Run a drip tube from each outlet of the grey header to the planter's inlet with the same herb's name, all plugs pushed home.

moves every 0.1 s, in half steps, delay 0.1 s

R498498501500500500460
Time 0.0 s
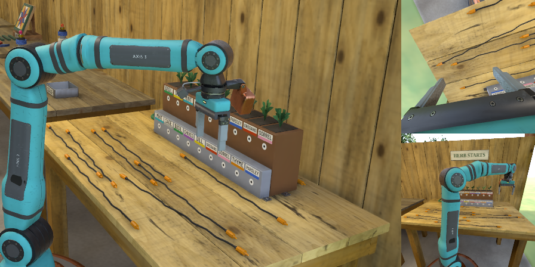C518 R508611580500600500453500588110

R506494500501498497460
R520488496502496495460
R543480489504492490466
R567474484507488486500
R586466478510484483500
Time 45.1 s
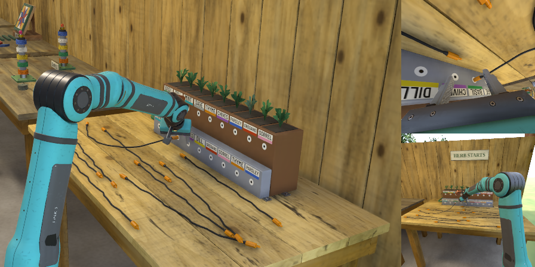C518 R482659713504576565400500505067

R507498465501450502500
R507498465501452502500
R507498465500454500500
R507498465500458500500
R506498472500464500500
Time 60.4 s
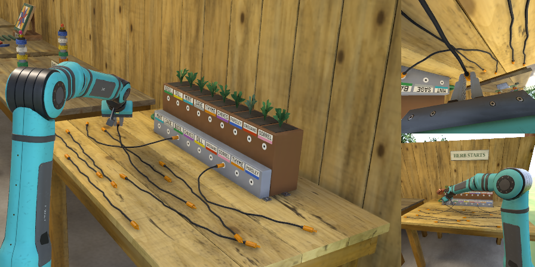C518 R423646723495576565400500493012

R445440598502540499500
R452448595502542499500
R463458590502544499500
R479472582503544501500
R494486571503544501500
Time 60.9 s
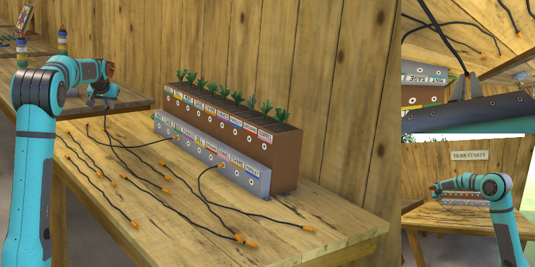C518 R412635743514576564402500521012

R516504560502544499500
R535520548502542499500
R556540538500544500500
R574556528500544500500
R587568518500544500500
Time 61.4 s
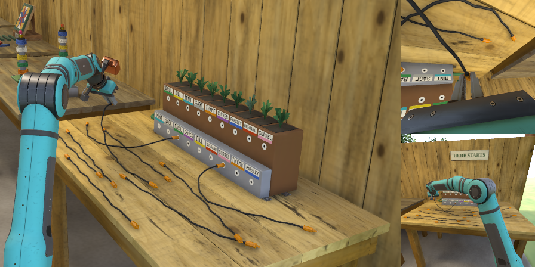C518 R416637756532576557413500549012

R595576511499542498500
R595576507499540498500
R595572505499538498500
R584562505500534500500
R572552507502530499500
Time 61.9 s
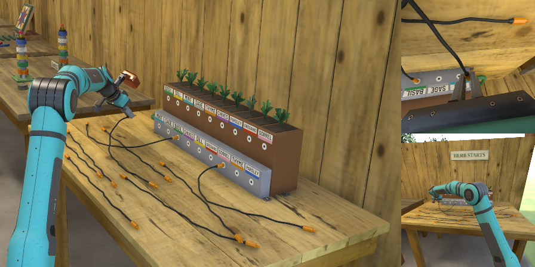C518 R434652759547576546430500572012

R565544512502524499500
R562538516499520498500
R556528520499516498500
R548518522500512500500
R538508519500508500500
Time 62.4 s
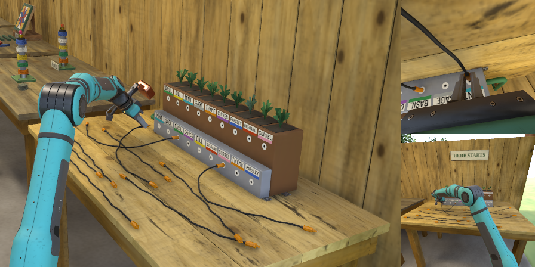C518 R447661762554576538443500582012

R528500515
R516498508
hold
R502496499
hold
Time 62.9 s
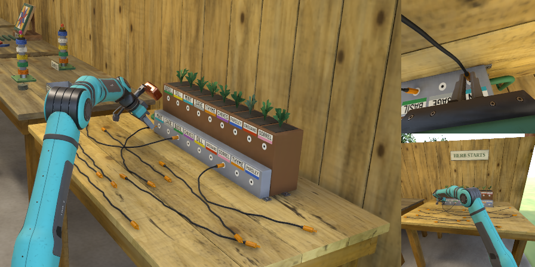C518 R453663765555576535447500585012

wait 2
R504496500
R510496504502500499500
R514496507
R516496507
R516494507501500497500
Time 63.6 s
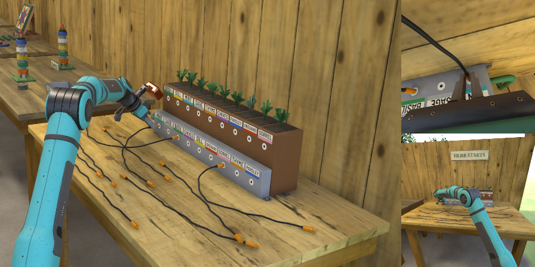C518 R455663767555575535446500584012

R516496507
R517496506
R520498507503500497500
R523498508
R525498507504500494500
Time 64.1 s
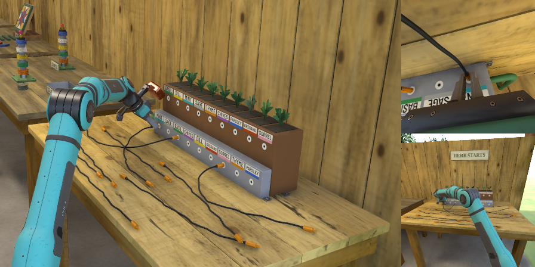C518 R457663768556575535446500584012

R528498510
R529498512505500491500
R525498509
R520498507504500494500
R507498501502500499500
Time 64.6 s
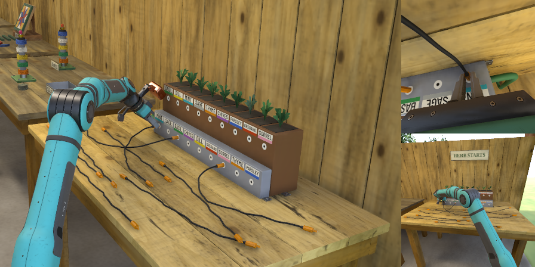C518 R458663768556574536446500584012

R497496497501500502500
R494496496
R496496495500500500500
hold
hold
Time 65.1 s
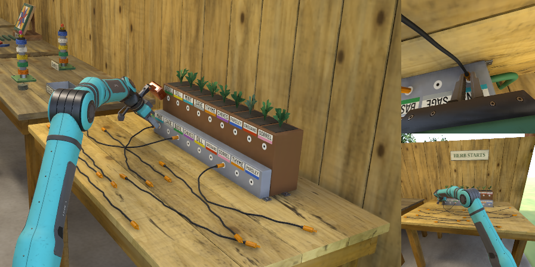C518 R458663768556575536446500584012

hold
R503496497
hold
R501496497
R501496497500500500518
R499496498
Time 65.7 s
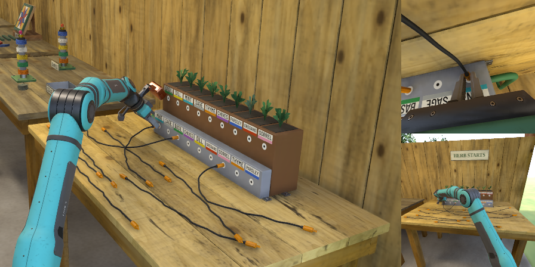C518 R458663768556575536446500584013

hold
hold
R497494497
R494482490
R488468481500502500500
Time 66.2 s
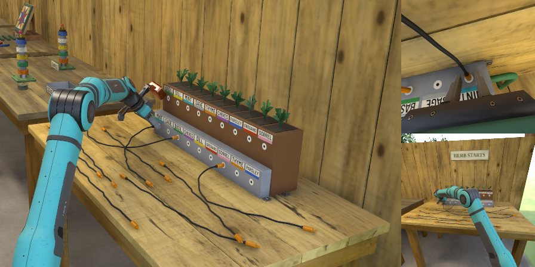C518 R458663768556575536446500584030

R487464473500506500500
R490468461500512500500
R499480440500524500500
R507488417500536500500
R514492397500544500500
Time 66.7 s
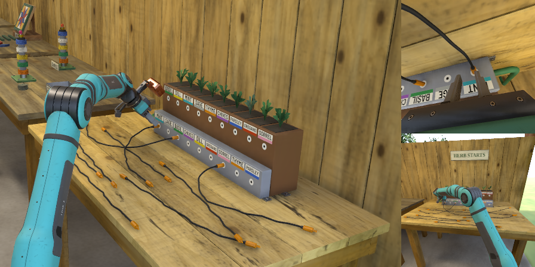C518 R457658761558575531453500588030

R516496386500548500500
R518496380500550500500
R518498378498552501500
R518498378497552499500
R519500376497552499500
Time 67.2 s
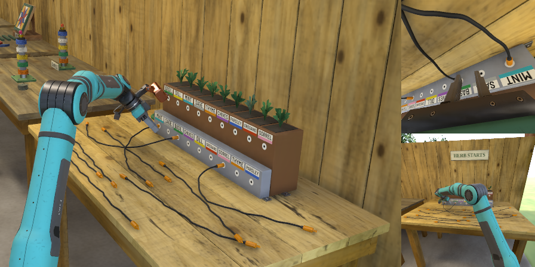C518 R460658739565575511484499599030

R519498376497552499500
R519498376498554501500
R517498377498554501500
R518500378500552500500
R518498378500552500500
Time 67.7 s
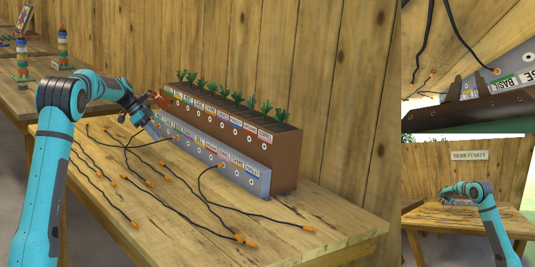C518 R464659716564575487520500598030

R519498378500552500500
R519498378498552501500
R518500378498552501500
R517500377498552501500
R517498377498552501500
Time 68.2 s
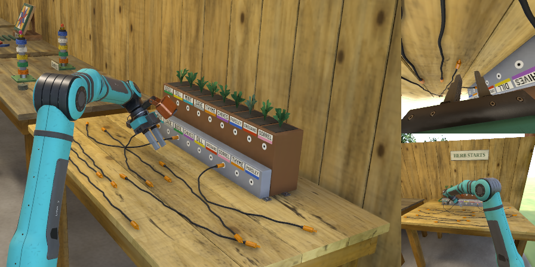C518 R468659692556575466553499585030

R517498377498552501500
R518498378500552500500
R517500383500550500500
R516500392500548500500
R514498412498538501500
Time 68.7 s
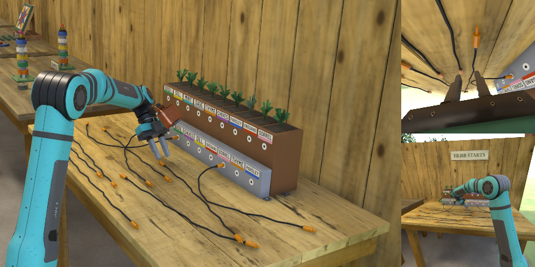C518 R472659668541576449579499562030

R509498436498528501500
R504496462498516501500
R501498480
hold
hold
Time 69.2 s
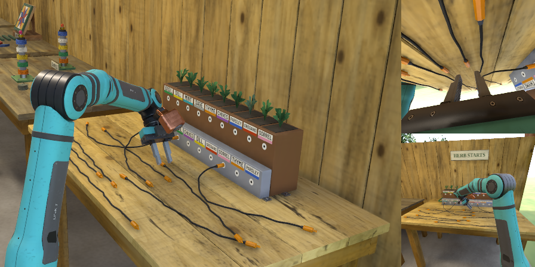C518 R474660658532575442587500549030

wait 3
R503508492502498499500
R507520484502494499500
R512536476500492500500
R513544473500490500500
R512546476500492500500
